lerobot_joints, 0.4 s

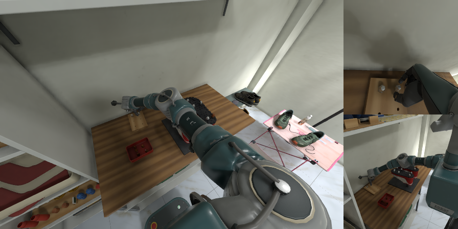R joints 77 8 -116 40 -119 55 -90, 742 -112 40, 0 0 -100, 82 -58 0, 15, tips 15 25 124, 15 67 126, 7 44 74, -10 40 66, -21 40 59. Torso joints 721. Base. Head -30 49. Camera 123 -41 679, 56 -33 -76, -50 -87 0
{"j1.pos": 77.4, "j2.pos": 8.2, "j3.pos": -115.8, "j4.pos": 39.9, "j5.pos": -119.3, "j6.pos": 54.6, "j7.pos": -90.3, "grip.pos": 16, "thumb_x.pos": 15.5, "thumb_y.pos": 25.4, "thumb_z.pos": 124.4, "index_x.pos": 15.2, "index_y.pos": 67.0, "index_z.pos": 125.7, "middle_x.pos": 6.6, "middle_y.pos": 43.8, "middle_z.pos": 74.4, "ring_x.pos": -10.3, "ring_y.pos": 40.5, "ring_z.pos": 65.7, "little_x.pos": -21.3, "little_y.pos": 39.6, "little_z.pos": 59.0, "t1.pos": 720.9, "forward.pos": 0.0, "left.pos": 0.0, "turn_left.pos": 0.0, "pan.pos": -30.1, "tilt.pos": 49.0}

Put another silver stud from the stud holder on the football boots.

{"j1.pos": 76.6, "j2.pos": 7.4, "j3.pos": -115.8, "j4.pos": 38.3, "j5.pos": -119.2, "j6.pos": 54.1, "j7.pos": -90.4, "grip.pos": 5, "thumb_x.pos": 15.0, "thumb_y.pos": 31.8, "thumb_z.pos": 124.4, "index_x.pos": 16.2, "index_y.pos": 56.9, "index_z.pos": 125.9, "middle_x.pos": 6.6, "middle_y.pos": 43.9, "middle_z.pos": 74.6, "ring_x.pos": -10.3, "ring_y.pos": 40.4, "ring_z.pos": 65.7, "little_x.pos": -21.8, "little_y.pos": 39.6, "little_z.pos": 58.6, "t1.pos": 720.9, "forward.pos": 0.0, "left.pos": 0.0, "turn_left.pos": 0.0, "pan.pos": -30.1, "tilt.pos": 49.0}
